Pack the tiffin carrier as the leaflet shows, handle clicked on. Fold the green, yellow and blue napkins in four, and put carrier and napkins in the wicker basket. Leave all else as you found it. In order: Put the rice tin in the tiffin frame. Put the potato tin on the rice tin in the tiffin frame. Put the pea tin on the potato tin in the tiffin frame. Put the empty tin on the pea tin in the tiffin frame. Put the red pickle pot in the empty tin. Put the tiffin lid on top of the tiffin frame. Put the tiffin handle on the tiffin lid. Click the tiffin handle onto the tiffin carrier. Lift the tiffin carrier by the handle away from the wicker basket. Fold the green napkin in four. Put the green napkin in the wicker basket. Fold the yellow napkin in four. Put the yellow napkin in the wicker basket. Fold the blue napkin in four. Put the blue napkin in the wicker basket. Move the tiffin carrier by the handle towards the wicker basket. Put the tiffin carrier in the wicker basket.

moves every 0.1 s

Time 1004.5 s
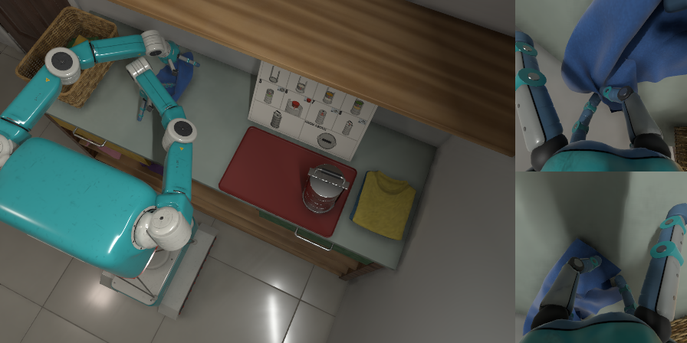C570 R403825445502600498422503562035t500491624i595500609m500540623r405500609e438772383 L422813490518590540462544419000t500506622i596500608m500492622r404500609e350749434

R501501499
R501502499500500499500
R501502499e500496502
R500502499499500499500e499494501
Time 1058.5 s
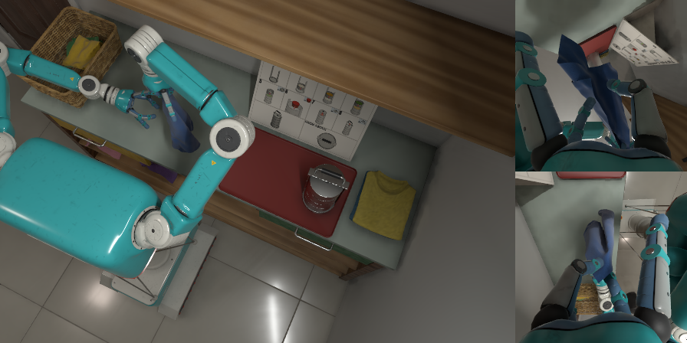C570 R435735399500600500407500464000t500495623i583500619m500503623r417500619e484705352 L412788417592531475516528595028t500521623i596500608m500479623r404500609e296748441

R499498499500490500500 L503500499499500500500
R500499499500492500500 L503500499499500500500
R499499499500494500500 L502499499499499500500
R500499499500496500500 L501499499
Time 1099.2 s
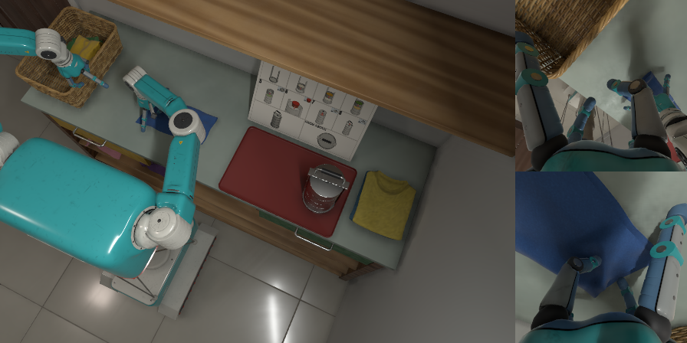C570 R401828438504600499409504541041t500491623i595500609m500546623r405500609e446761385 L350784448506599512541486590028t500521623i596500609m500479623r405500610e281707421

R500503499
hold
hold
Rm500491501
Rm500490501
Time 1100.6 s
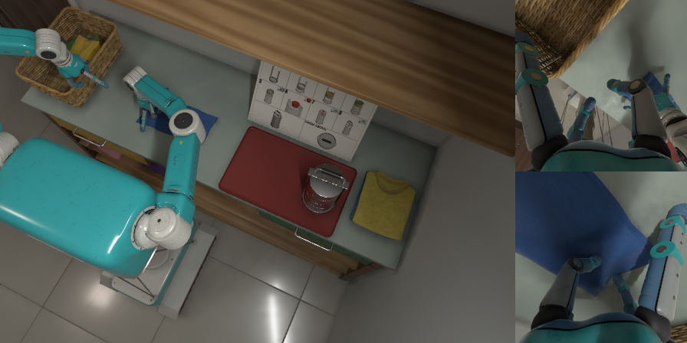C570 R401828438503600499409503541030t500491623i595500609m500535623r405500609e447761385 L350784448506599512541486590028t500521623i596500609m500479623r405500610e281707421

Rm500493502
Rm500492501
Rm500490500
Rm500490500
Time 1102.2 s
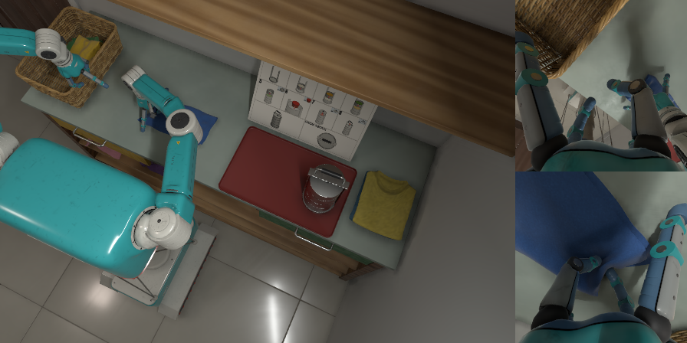C570 R401828438506600497409507541013t500491623i595500609m500518623r405500609e444761385 L350784448506599512541486590028t500521623i596500609m500479623r405500610e281707421

R501502499499500498500
hold
hold
Rm500493500
hold
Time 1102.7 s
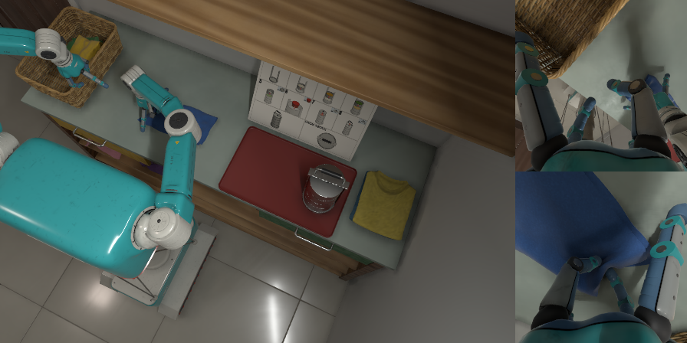C570 R401828438507600497409508541012t500491623i595500609m500517622r405500609e443761385 L350784448506599512541486590028t500521623i596500609m500479623r405500610e281707421

Rm500493500
R501501499500501499500m500494500
Rm500496501
Rm500498501
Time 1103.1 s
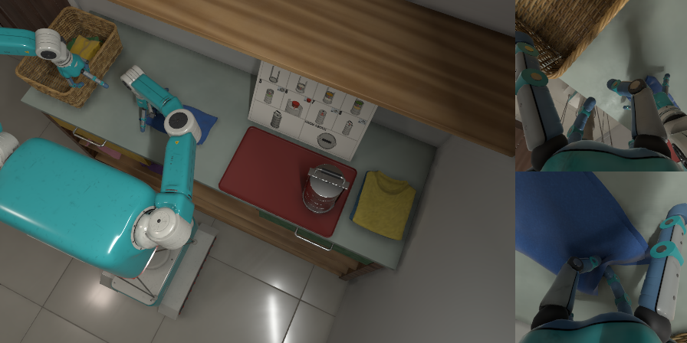C570 R401828438508600497409508542005t500491623i595500609m500510622r405500609e443761385 L350784448506599512541486590028t500521623i596500609m500479623r405500610e281707421

hold
hold
hold
Rt500507497m500493497
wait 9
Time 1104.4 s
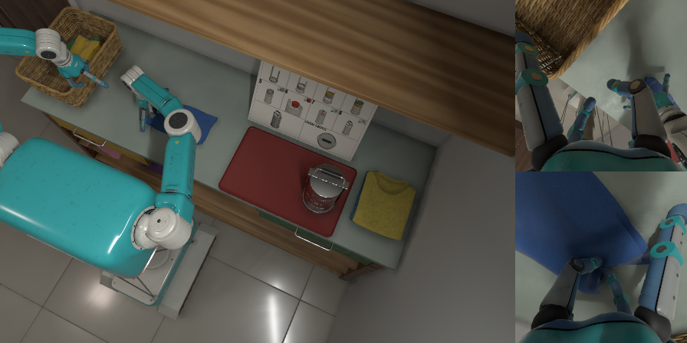C570 R401828438508600497409508542001t500493623i595500609m500508622r405500609e443761385 L350784448506599512541486590028t500521623i596500609m500479623r405500610e281707421

R501499499
R502497498500500501500
R502494498
R502491499501500502500
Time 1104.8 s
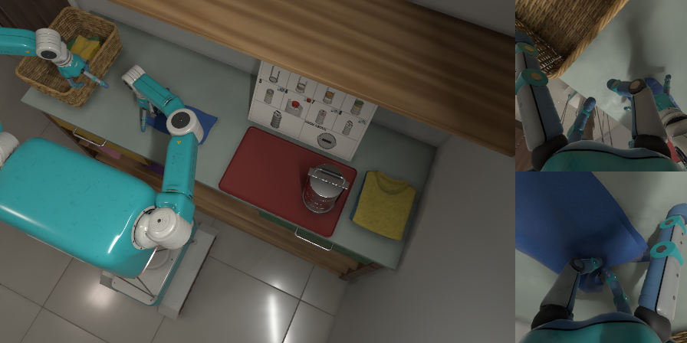C570 R402827437507600497409507542001t500493623i595500609m500507622r405500609e445761385 L350784448506599512541486590028t500521623i596500609m500479623r405500610e281707421

R502489498501500503500
R504488498501500503500
R504488498502500503500
R504489498502500503500e515492498
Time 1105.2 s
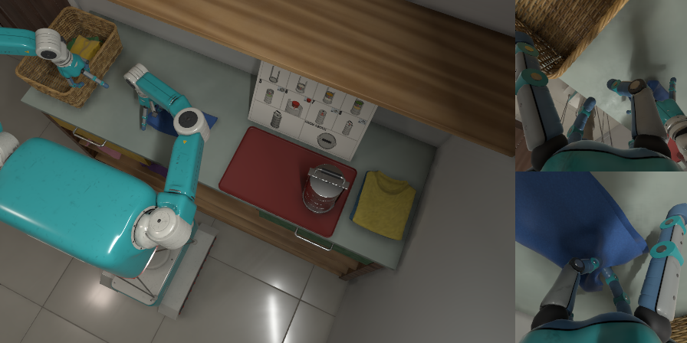C570 R403822437502600499409502542001t500493623i595500609m500507622r405500609e450758385 L350784448506599512541486590028t500521623i596500609m500479623r405500610e281707421

R505489497501500504500
R505489497501500504500
R504491498501500503500
R503492498501500502500
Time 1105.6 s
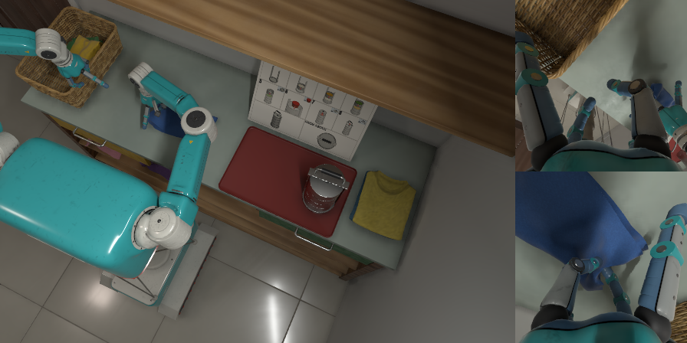C570 R405819436497600501409497542001t500493623i595500609m500507622r405500609e456756384 L350784448506599512541486590028t500521623i596500609m500479623r405500610e281707421

R502494498501500502500
R502495499
hold
hold
hold
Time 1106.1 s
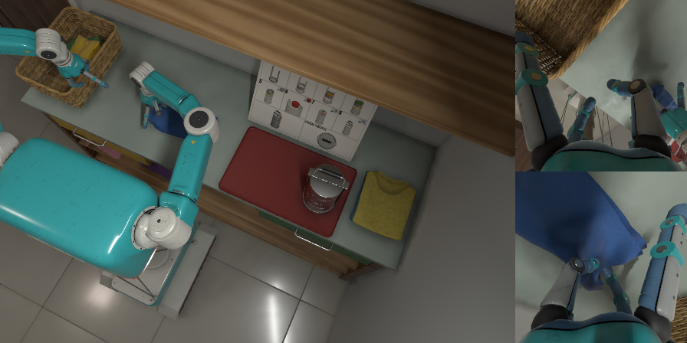C570 R406817436496600502409495542001t500493623i595500609m500507622r405500609e458755383 L350784448506599512541486590028t500521623i596500609m500479623r405500610e281707421

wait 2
R501497499501500501500
R503496498501500502500
R506494497501499503500
R507493496502499504500
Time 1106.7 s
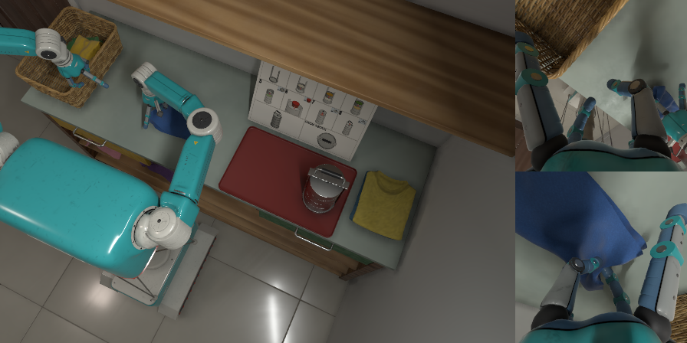C570 R407816436493600503409492541001t500493623i595500609m500507622r405500609e461755383 L350784448506599512541486590028t500521623i596500609m500479623r405500610e281707421

R508492496502500505500
R509491495502500505500
R509491495502499505500
R509492496503499505500
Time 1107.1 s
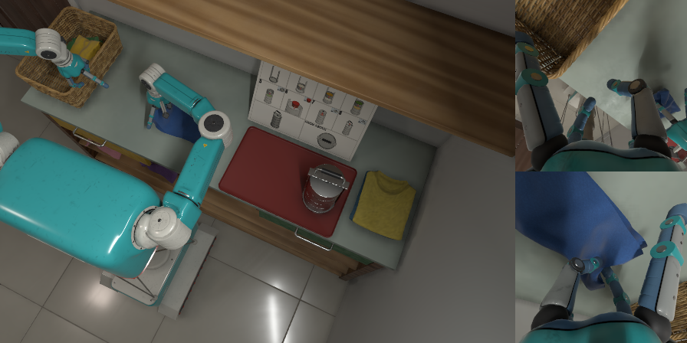C570 R411813434486599506410484540001t500493623i595500609m500507622r405500609e470755380 L350784448506599512541486590028t500521623i596500609m500479623r405500610e281707421

R509493496503499506500
R510493495502499506500
R509494496502499505500
R509496496502499505500
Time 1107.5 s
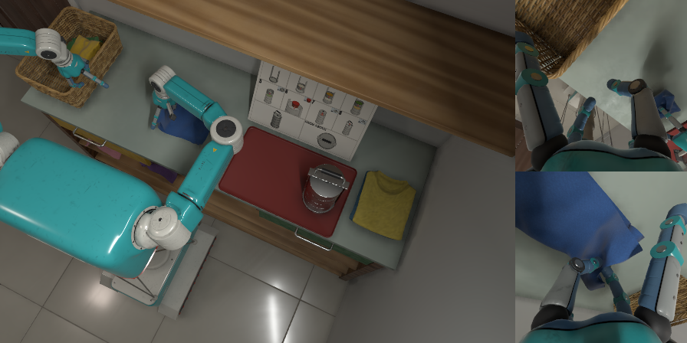C570 R415811432478597510411476538001t500493623i595500609m500507622r405500609e478756376 L350784448506599512541486590028t500521623i596500609m500479623r405500610e281707421

R510496496502499505500
R510496496502499505500
R509497495502499505500
R509498495502499506500e515501490
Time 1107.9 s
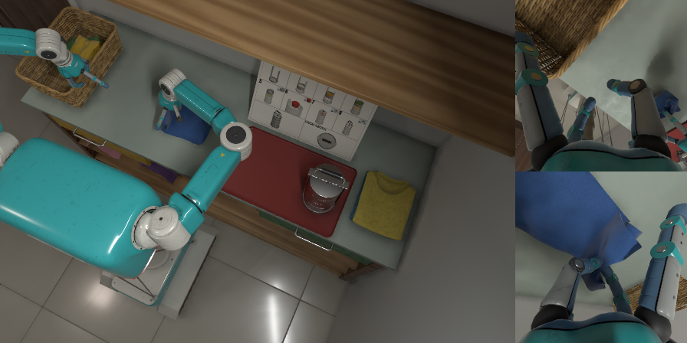C570 R419810431470595513412468536001t500493623i595500609m500507622r405500609e484758371 L350784448506599512541486590028t500521623i596500609m500479623r405500610e281707421

R510498496502499506500e515502489
R510498496502499505500e513507489
R509499496502499505500e512509489
R509501496502499505500e512507489
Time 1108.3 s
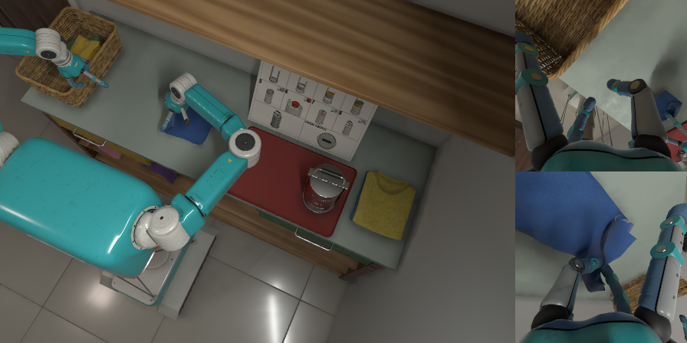C570 R423809429462591515415459534001t500493623i595500609m500507622r405500609e490760366 L350784448506599512541486590028t500521623i596500609m500479623r405500610e281707421

R509502495502499505500 L499499499
R509501496502500506500
R509502496502500506500
R509503495502499505500
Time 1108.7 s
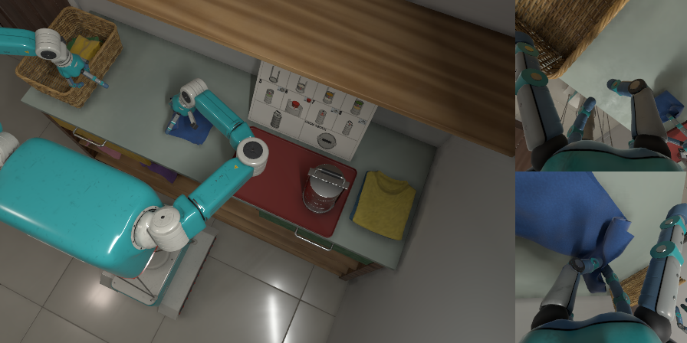C570 R427811428455587518419451532001t500493623i595500609m500507622r405500609e495763361 L350784448506599512541486590028t500521623i596500609m500479623r405500610e281707421

R509503495502499505500
R509504496502499505500
R510505496502500505500
R509505495502500505500
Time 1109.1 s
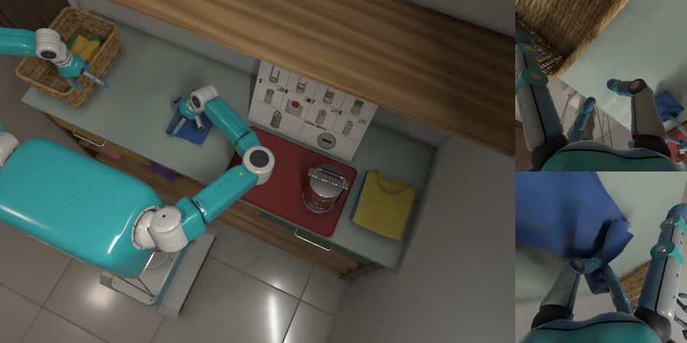C570 R431813426448583520422444529001t500493623i595500609m500507622r405500609e499767356 L350784448506599512541486590028t500521623i596500609m500479623r405500610e281707421

R509506495502499505500
R509507496502499505500
R508506497501499505500
R506505497501499504500
